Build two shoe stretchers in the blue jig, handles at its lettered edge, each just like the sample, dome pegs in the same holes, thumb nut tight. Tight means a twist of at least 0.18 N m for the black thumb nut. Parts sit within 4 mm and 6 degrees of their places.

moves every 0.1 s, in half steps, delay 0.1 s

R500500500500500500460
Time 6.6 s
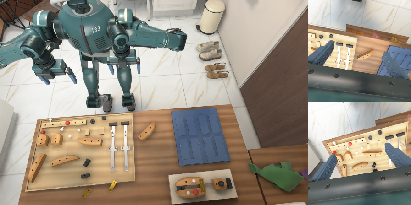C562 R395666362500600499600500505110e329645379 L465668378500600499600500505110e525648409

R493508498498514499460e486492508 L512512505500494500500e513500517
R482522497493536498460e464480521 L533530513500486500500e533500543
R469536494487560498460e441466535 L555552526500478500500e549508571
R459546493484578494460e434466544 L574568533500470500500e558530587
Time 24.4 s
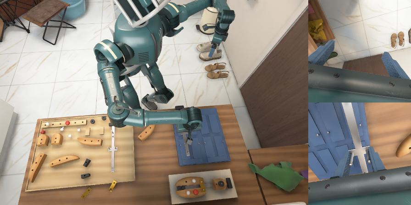C562 R544720322499600502401499490040e469662322 L588694442500600500540500592110e591661514

R554574507
R521566502
R501538498
R498514499
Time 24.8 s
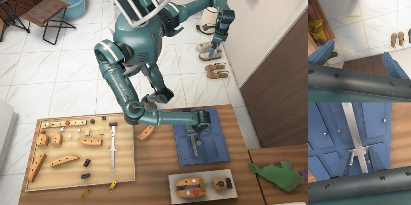C562 R551733323499600501401499489040e477669326 L587694442500600500540500592110e591661514

hold
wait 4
R498496499
hold
hold
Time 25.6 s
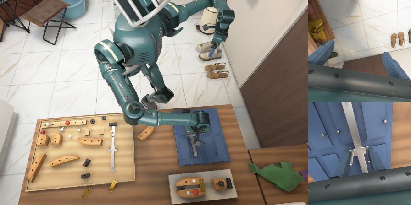C562 R551733323499600501401499489040e477669325 L588695442500600500540500592110e591661514

hold
R495506497500502500500
R488512495498502499500
R484516494498502499500
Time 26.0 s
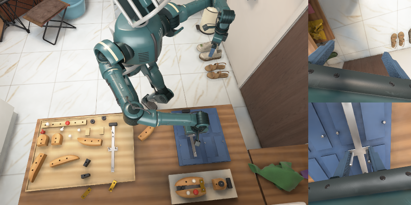C562 R550734322499600500400499490040e475669325 L588695442500600500540500592110e591661514

R484512494498502499500
R491512496
R496512501
R499512502
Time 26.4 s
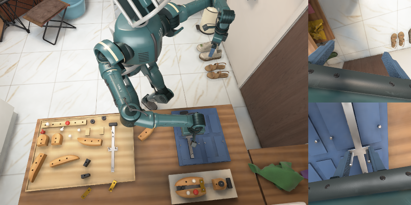C562 R548737321500600499400500491040e473671324 L587695442500600500540500592110e591661514

R499510502
R499508502
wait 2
R501506502
R502506501
R504508501
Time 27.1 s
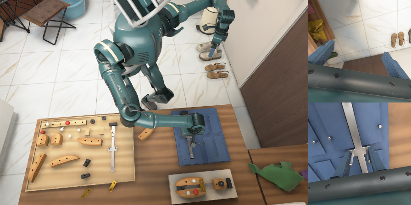C562 R548738321500600499400500491040e474671324 L587695442500600500540500592110e591661514

R502512501
R500518500
hold
R498506501
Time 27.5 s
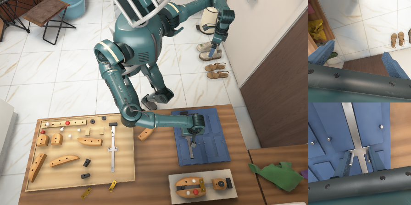C562 R548739321500600499400500491040e474672324 L587695442500600500540500592110e591661514

hold
hold
R498508501498500501514
R498508501498500501511
R498506501500500500500
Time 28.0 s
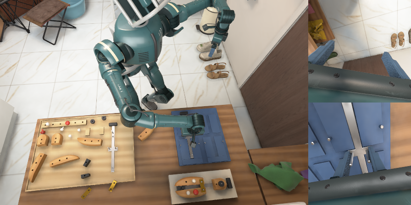C562 R548740321500600498400500491046e474672324 L587695442500600500540500592110e591661514

R500502500
R500484500
R500452500
R493418496
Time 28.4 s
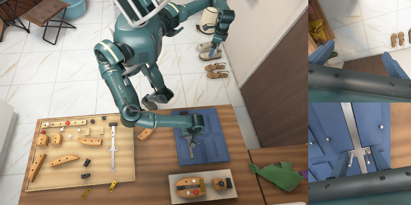C562 R548738321500600498400500491051e473670324 L588695442500600500540500592110e591661514

R474400489
R441416477500498500500
R405456465501496502500
R381490455502496501500e383486475
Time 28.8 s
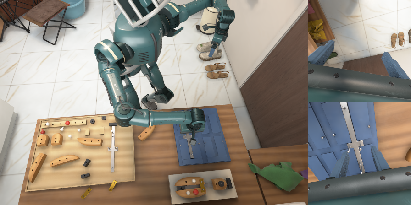C562 R539720318501600498400500490051e461663320 L588695442500600500540500592110e591661514

R372500453502496501500e379494483
R372500453500496500500e379498493
R373500455500494500500
R374500453
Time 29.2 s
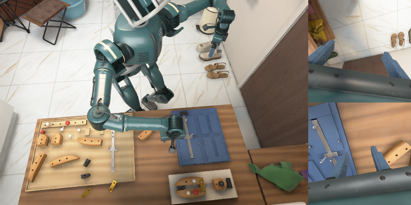C562 R513720308501600498401500487051e435662318 L587695442500600500540500592110e591662514

R374500453501496502500
R374500453501496502500
R375500455501494502500
R372500453
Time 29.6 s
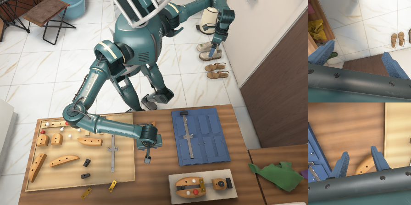C562 R487720299500600499401500484051e413664323 L587694442500600500540500592110e591662514

R374500453501496502500
R374500453500496500500
R375500455500494500500
R372500453
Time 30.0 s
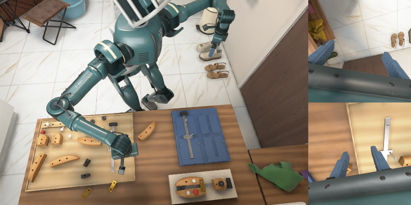C562 R461720289501600499402500480051e396667332 L587695442500600500540500592110e591662514

R374500453501496502500
R374500453501496502500
R374500453501494502500
R377512456
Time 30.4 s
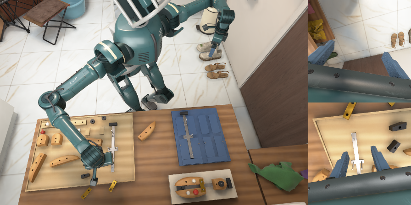C562 R434720279500600500403500477051e388668339 L587695442500600500540500592110e591662514

R385532460500496500500
R412552469500496500500
R451564483
R483554492
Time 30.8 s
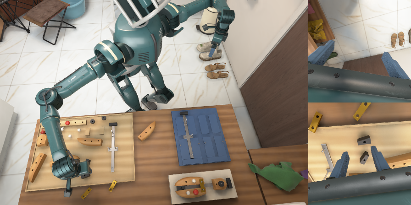C562 R413728271501600501403501475051e386668341 L587694442500600500540500592110e591662514

R498528499
hold
hold
hold
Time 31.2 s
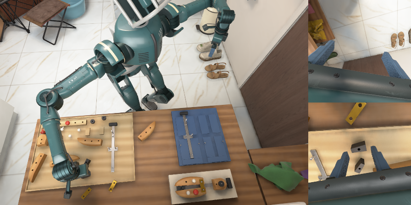C562 R412733271500600500403500474051e386669341 L587695442500600500540500592110e591662514

hold
hold
R502500499
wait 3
R502518501
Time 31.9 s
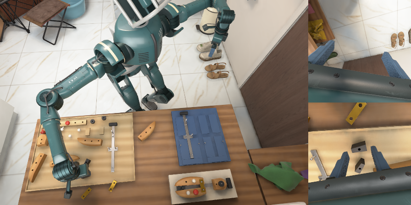C562 R413733271500600500403500474051e386669341 L587695442500600500540500592110e591662514

R504536501500498500500
R502542499
R500536500
R500524500
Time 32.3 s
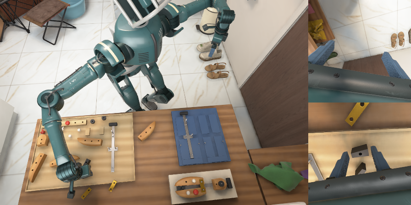C562 R413741271500600500404500474051e387669339 L587695442500600500540500592110e591662514

R500510500
hold
R500500500
R500500500500500500460
R500500500500500500460
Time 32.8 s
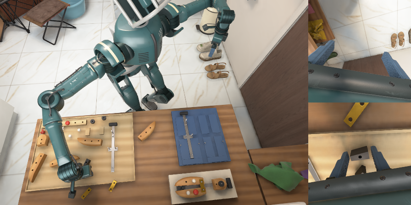C562 R413742271500600500404500474051e388669339 L587695442500600500540500592110e591662514

R500500500500500500460
R500500500500500500460
hold
hold
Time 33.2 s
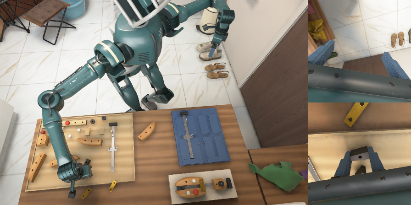C562 R413742271500600500404500474037e388669339 L587695442500600500540500592110e591662514

R500496500
R500470500
R502442499
R502428499
R500434500
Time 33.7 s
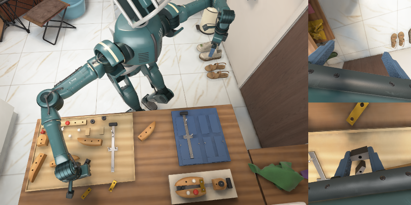C562 R413732271500600500404500474037e386668341 L587695442500600500540500592110e591662514

R500460500
R500486500
hold
hold
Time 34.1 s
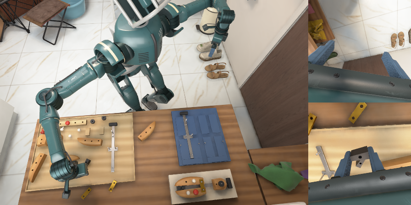C562 R413727271500600500404500474037e386668341 L587695442500600500540500592110e591662514

R511472503500498500500
R529446506500492500500
R568448512500480500500
R605472518501470502500
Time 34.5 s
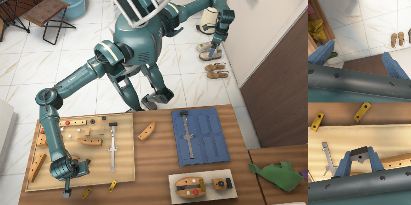C562 R420719272500600500406500467037e387668340 L587694442500600500540500592110e591662514

R627490522501464502500
R629498523500462500500
R630500525502462499500
R630502525502462499500
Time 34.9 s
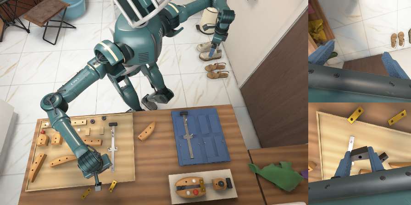C562 R446718277499600500418499443037e396668332 L587694442500600500540500592110e591662514

R629500523500462500500
R629500523500462500500e573494458 Le500502500
R629500523500462500500e582490460
R631500523500462500500
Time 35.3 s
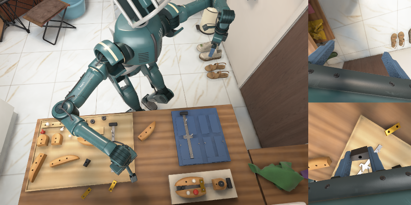C562 R473718282498600500436499423037e411667323 L587695442500600500540500592110e591662514

R629502523502462499500
R629502523502462499500
R629500523500462500500
R630500525500462500500
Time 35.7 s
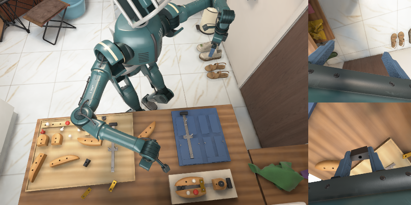C562 R500718287497600500460499408037e433667318 L587694442500600500540500592110e591662514

R629500523499462498500
R629500523499464498500
R629500523500464500500
R627506524500462500500
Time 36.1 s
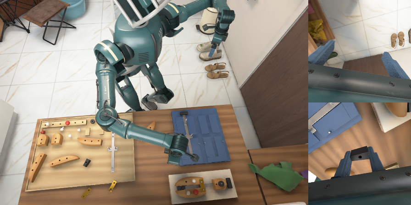C562 R527718293497600500485500401037e459667319 L587694442500600500540500592110e591662514

R623524521500464500500
R607544519500468500500
R570558513500480500500
R532560503498490499500
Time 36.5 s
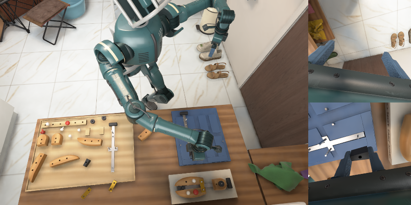C562 R549725297496600501508501400037e483670329 L588695442500600500540500592110e591662514

R508542498
hold
hold
hold
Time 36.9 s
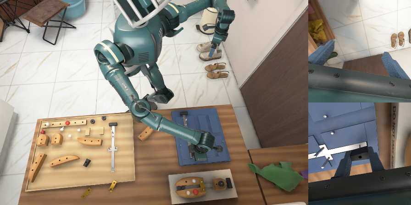C562 R550731297497600499509500400037e484673330 L587695442500600500540500592110e591662514

hold
hold
R498500499
hold
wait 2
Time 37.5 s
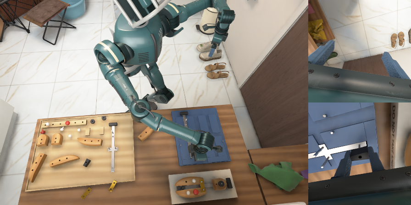C562 R550731297497600499509500400037e484673330 L587695442500600500540500592110e591662514

R502506499
R502510501
R501514502
R498514501
R496518501
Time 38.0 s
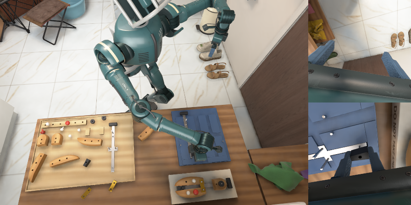C562 R550733297497600499509500400037e484674330 L587695442500600500540500592110e591662514

R498522501
R500526500
R502524499
hold
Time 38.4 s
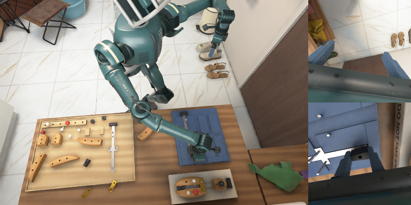C562 R550737297497600500509500400037e484676330 L587695442500600500540500592110e591662514

R500506500
hold
hold
R500506500500500500514
R500506500500500500511
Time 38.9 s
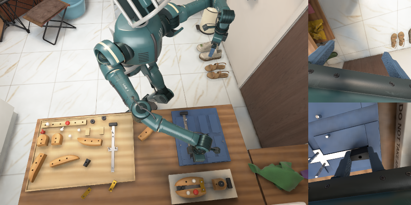C562 R550738297497600499509499400037e484676330 L587695442500600500540500592110e591662514

hold
hold
R500482500
R500452500
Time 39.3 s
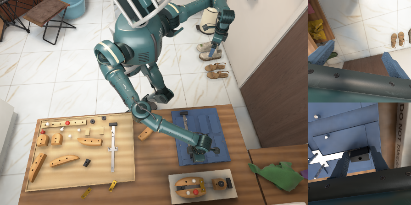C562 R550738297497600499509500400048e484676330 L587695442500600500540500592110e591662514

R483422499500504500500
R454408499500512500500
R417426494500522500505
R388462493500530500500
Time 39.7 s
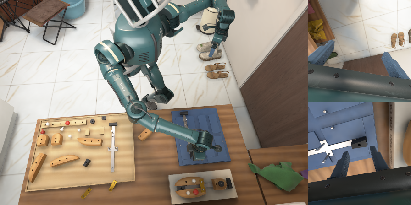C562 R544723297498600499503499400048e472668323 L588695442500600500540500592110e591662514

R369490492502534499500
R365498493502536499497
R363500493501538502500e365496487
R363500493501538502500e369496500
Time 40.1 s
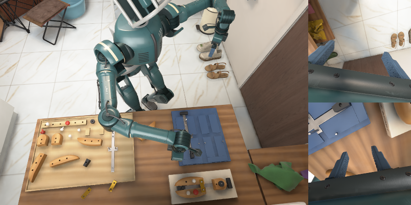C562 R518720295498600499479499402050e443668317 L587694442500600500540500592110e591662514

R363500493500536500500e371498514
R363502493500536500500e376500523
R365502493500538500500
R365502493502538499500
